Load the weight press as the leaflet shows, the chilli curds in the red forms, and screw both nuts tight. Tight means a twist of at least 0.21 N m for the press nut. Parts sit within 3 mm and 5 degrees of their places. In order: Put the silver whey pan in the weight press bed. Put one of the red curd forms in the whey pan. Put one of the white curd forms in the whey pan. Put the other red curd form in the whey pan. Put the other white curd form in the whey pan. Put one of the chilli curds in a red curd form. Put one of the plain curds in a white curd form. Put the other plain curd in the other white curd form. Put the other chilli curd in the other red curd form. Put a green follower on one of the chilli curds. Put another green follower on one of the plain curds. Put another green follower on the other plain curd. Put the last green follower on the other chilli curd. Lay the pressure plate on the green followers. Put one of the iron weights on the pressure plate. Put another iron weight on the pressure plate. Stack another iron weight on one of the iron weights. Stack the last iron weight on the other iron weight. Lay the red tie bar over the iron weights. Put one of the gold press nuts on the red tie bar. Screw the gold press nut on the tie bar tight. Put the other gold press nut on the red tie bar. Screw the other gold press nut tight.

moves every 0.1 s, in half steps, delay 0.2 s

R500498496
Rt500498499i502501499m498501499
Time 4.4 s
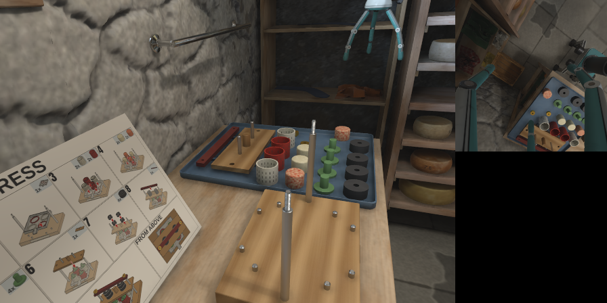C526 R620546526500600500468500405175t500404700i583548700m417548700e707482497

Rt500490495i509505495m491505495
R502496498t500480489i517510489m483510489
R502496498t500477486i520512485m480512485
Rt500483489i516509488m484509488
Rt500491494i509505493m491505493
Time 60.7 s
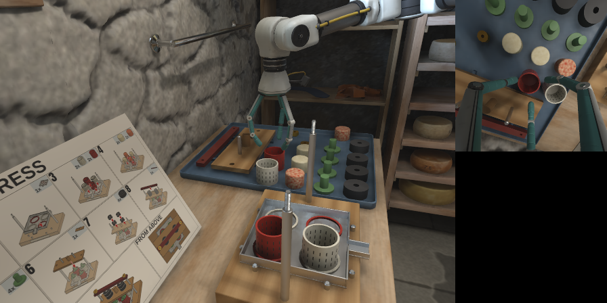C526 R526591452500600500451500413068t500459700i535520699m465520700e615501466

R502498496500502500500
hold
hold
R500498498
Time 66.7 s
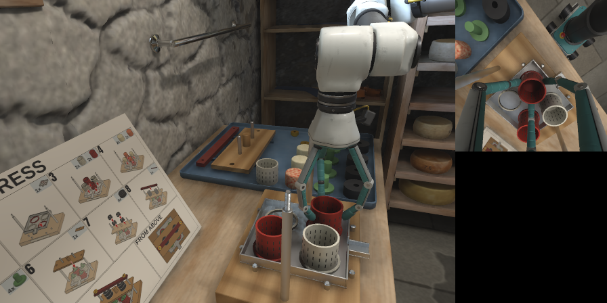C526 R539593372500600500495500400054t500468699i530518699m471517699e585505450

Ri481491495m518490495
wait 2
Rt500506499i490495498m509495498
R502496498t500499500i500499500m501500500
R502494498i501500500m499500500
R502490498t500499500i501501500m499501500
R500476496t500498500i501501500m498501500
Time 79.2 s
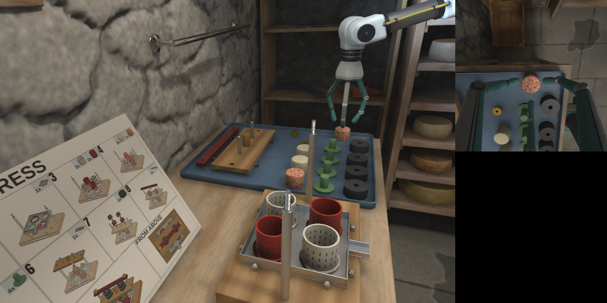C526 R592597497500600500559500420060t500464700i531518700m469518699e675498466

R502532498t500505500i495498500m504497500
Rt500505500i495497500
Rt500505500i496497500m504497500
R500500496t500505500i496497500m504498500
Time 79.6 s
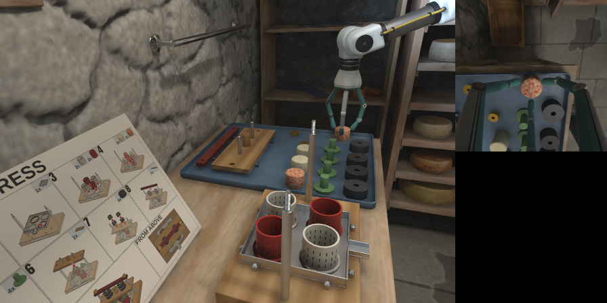C526 R592603497500600500559500420051t500468700i527516700m472516699e673498466

Rt500501500i499500500m504498500
Rt500501500i498499500m501500500
Rt500505499i493495498m506496499
Rt500507498i491495497m507496498
R502488498i492495498
R500472498m507496498
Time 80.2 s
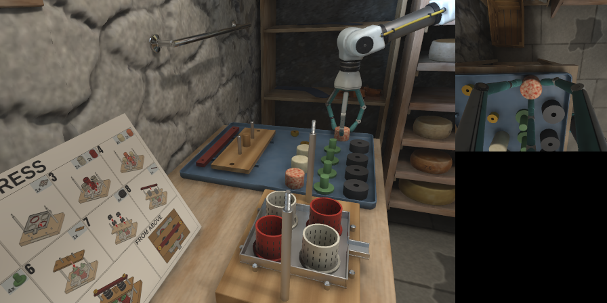C526 R591603497500600500559500420046t500471699i525515699m475514700e673498466

R491450485500498500500
R472432462500496500500
R452426435500492500500
R431430414500488500500
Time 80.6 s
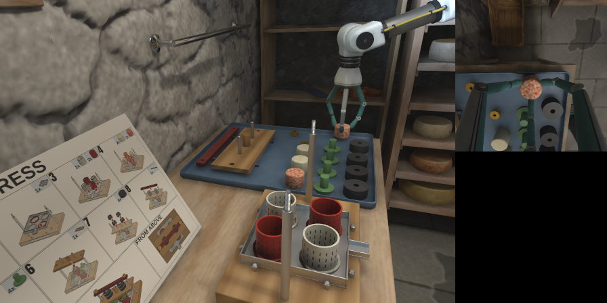C526 R590597495500600500560500420045t500471699i525515700m475514699e674498466

R420440399500484500500
R414450391500484500500
R412454389500484500500e433498518
R413458387500482500500e425494518
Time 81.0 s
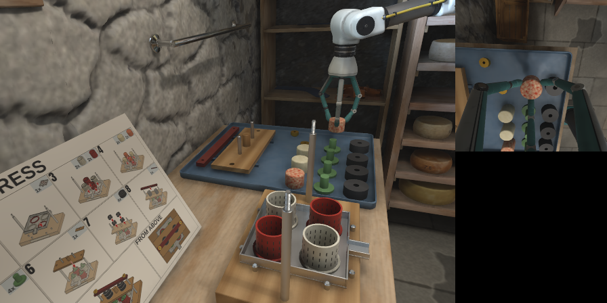C526 R578588481500600500566500425045t500471699i525515700m475514699e668498468

R411460387498482500500e415490517
R411466387498480500500e409492513
R411468387498480500500e405490510
R413468387500480500500
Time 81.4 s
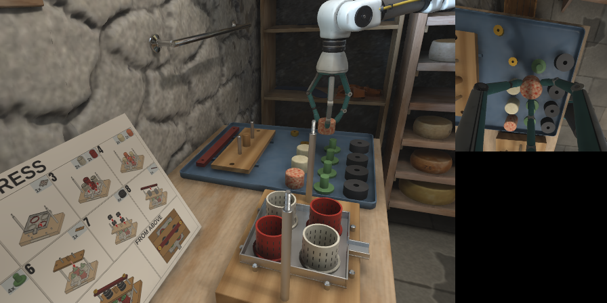C526 R564582463500600500573500431045t500471699i525515700m475514699e655497470

R413468385500480500500
R415470383500480500500
R415474381498480500500
R417474381500480502500
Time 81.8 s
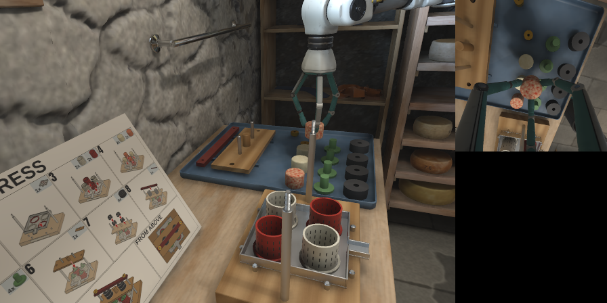C526 R550577445500600500580500440045t500471699i525515700m475514699e637495471

R419476379500480502500e385488477
R423478377500480502500
R425480373500480500500
R427484372498480500500
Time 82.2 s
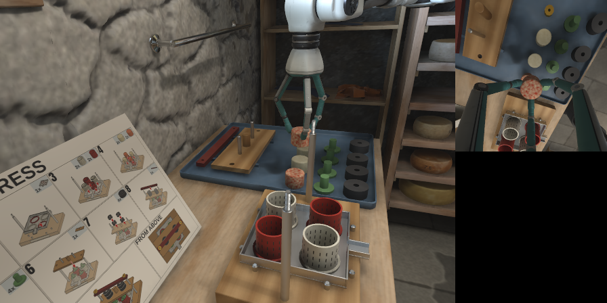C526 R536574426500600500586500449045t500471699i525515700m475514699e618494467

R432486368500480500500e385494451
R438490366500482502500e389496445
R444494362500482502500e395494442
R450498361500482502500e396498434
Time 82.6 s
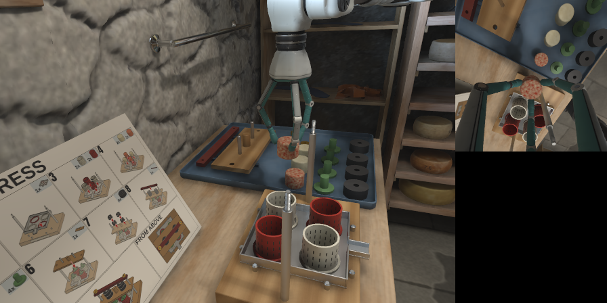C526 R525572406500600500591500459045t500471699i525515700m475514699e599492460

R456504359498482502500e404502432
R462510358500484500500
R464512360498486500500
R466514362500486500500
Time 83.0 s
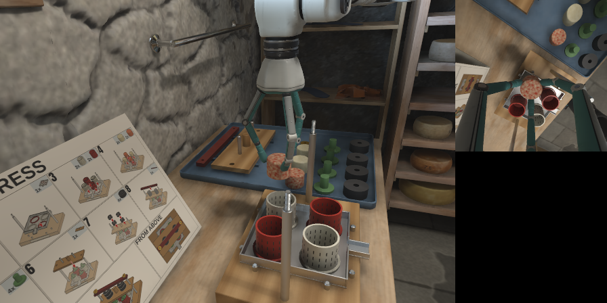C526 R517573384500600500595500468045t500471699i525515700m475514699e582492448

R471514376500488502500
R478512401
R486508433
R492508463
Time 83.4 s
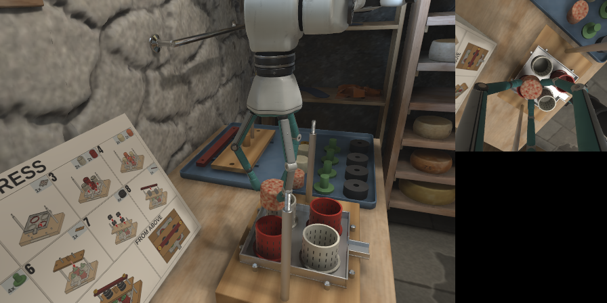C526 R512575364500600500597500474045t500471699i525515700m475514699e569494435

R497508484498500500500t500505499i492494498m508496498
R500508494
hold
hold
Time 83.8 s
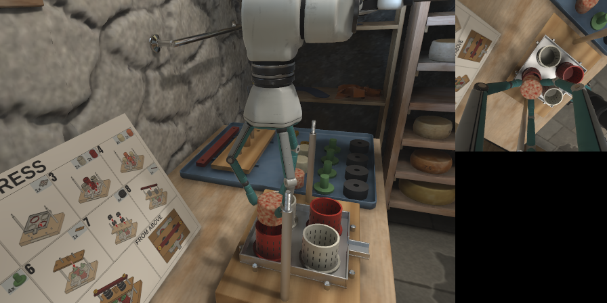C526 R511577360500600500597500475045t500471699i526515699m475515699e567496432

hold
hold
hold
R502498498
hold
R502500498502500500500
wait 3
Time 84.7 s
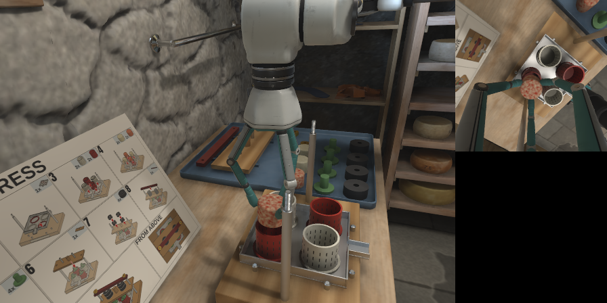C526 R511578360500600500597500475045t500471699i526515699m475515699e567496432

R502500498e502496502
R502504498e502498502
R502514498e502504502
R502524498
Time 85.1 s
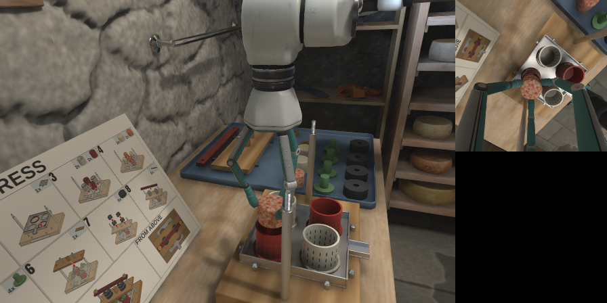C526 R511578360500600500597500475045t500471699i526515699m475515699e567496432

R502530498i492496498
R502532498
R502532496
R502530496
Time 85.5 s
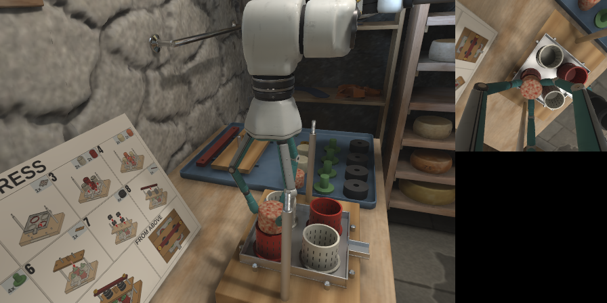C526 R511582360500600500597500475045t500471699i525515699m475515699e567498432

hold
R500510498
hold
hold
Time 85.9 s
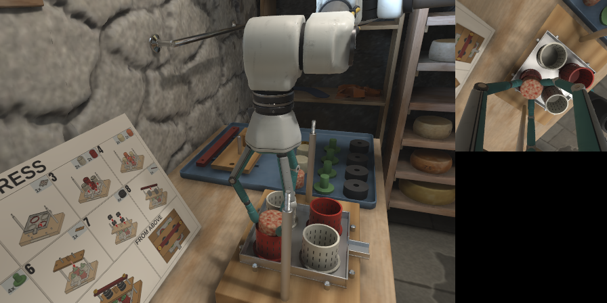C526 R511587360500600500597500475045t500471699i525515699m475515699e567500432

hold
R502496498t500504500i494496499m506496499
R502494498t500501500i498499500m502499500
R502492498t500499500i501500500m500501500
R502490500i501501500m499501500
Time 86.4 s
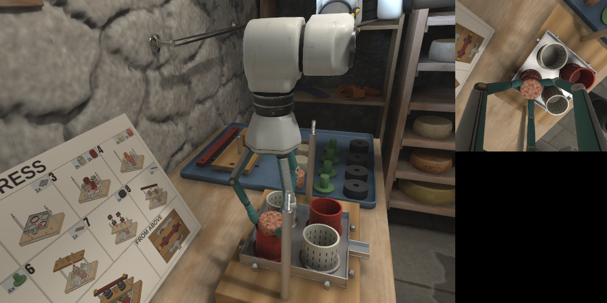C526 R512587360500600500597500475046t500471700i526515700m475515700e567500432

R502482508t500498500i502501500m498501500
R501474524t500498500i502501500m498501500
R503470556500504500500t500495500i504502500m496502500
R505472590500506500500m496502500
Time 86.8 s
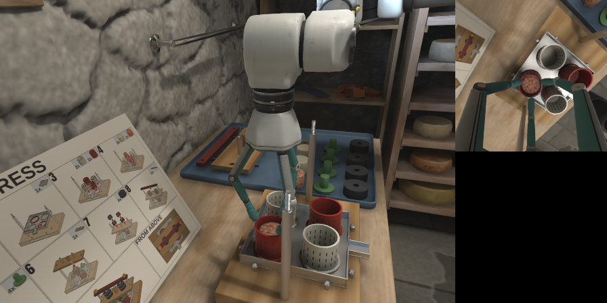C526 R512585361500600500597500475051t500469699i528516700m473516700e567499433

R515480619500508500500t500497500e570484576
R528490634500508500500e585488585
R542500637500510500500e591492584
R550506637500510500500
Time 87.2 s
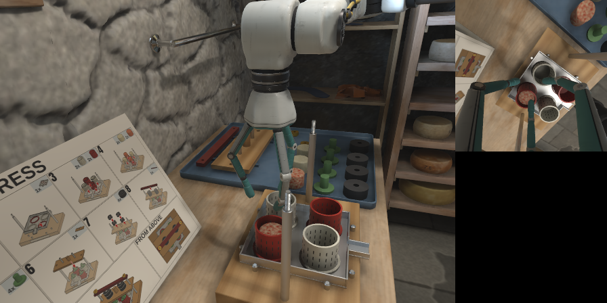C526 R513581378500600500596500471058t500465699i531518700m469518700e577497443

R556510636500512500500
R558512634502512500500
R562514632502512498500
R562516632502512498500e607502554
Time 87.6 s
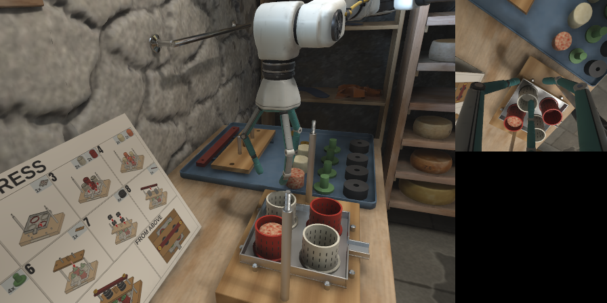C526 R521583400499600499594500465058t500465699i531518700m469518700e593497456

R564516632500512498500
R566516630500510500500
R566518630500510500500
R566518630502510500500
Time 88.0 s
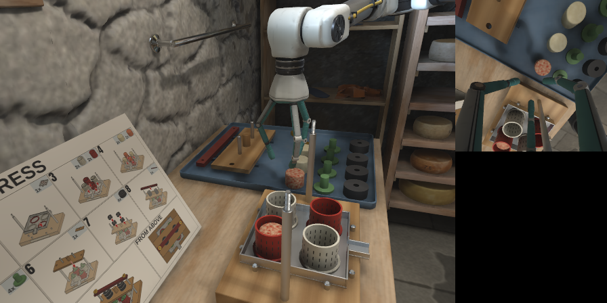C526 R531586422500600499591500459058t500465699i531518700m469518700e611498465

R566520630502510500500
R567520628502510500500e597502518
R565520626502510500500e589498513
R563522620502510500500
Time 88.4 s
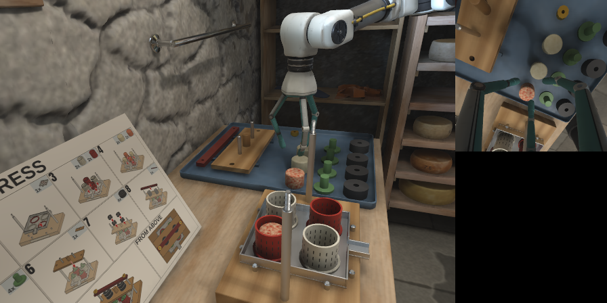C526 R541589443500600500589500455058t500465699i531518700m469518700e628499469

R552522599
R540520576
R523514545
R513510521
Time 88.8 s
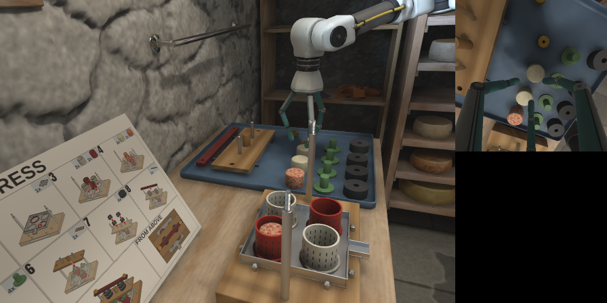C526 R550593460500600500587500451058t500465699i531518700m469518700e639499471

hold
hold
hold
hold
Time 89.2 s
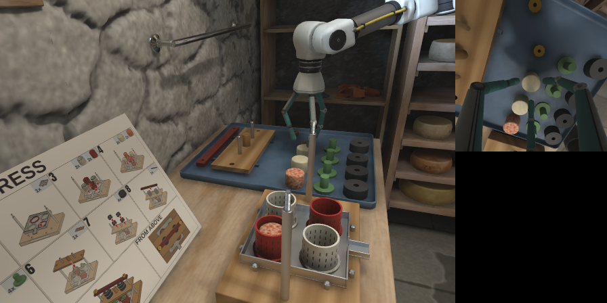C526 R551595463500600500587500451058t500465699i531518700m469518700e640499471

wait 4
R498512498
R498528498498500500500
R498542498
R500542498t500503500i497498500m503498500
